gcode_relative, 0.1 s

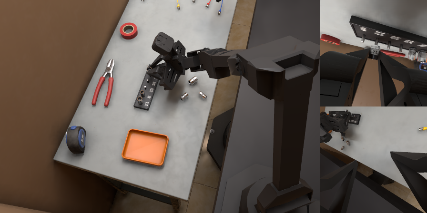R 313 -92 144, 27 51 -81, 56 -77 -30, 66. L 452 162 44, 83 0 -55, 0 100 0, 16. Camera 235 586 735, 19 -40 -89, -95 -29 -8

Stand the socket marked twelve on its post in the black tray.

T2 G91 G1 X-0.2 Y0.4 Z-4.2 A0.1 B0.0 C0.1 S13.1
